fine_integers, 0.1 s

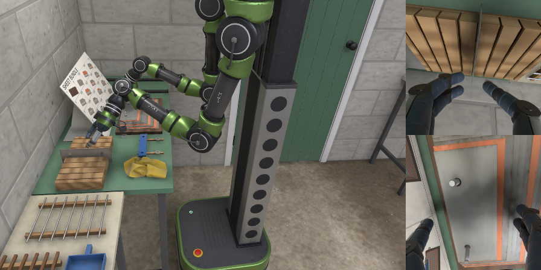R 446 -326 854, 1 2 -100, -100 6 -1, 126, tips 0 -73 146, 12 73 146, -12 70 147. L 577 45 918, 61 -5 -79, 5 100 -3, 28, tips 0 23 146, 12 -22 147, -12 -22 147. Base. Camera 336 1022 1583, -16 -81 -56, -99 16 5
44634,-32553,85426,-21387,22693,69,12610,0,-7252,14562,1152,7296,14642,-1152,7035,14672,57692,4494,91755,573,24839,-557,2830,0,2328,14554,1152,-2241,14675,-1151,-2183,14657,0,0,0

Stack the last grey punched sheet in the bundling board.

44645,-32553,85441,-21386,22688,64,12610,0,-7515,14514,1152,7452,14591,-1151,7357,14617,57682,4501,91755,576,24843,-549,2858,0,2389,14543,1151,-2231,14680,-1152,-2197,14655,3,5,2
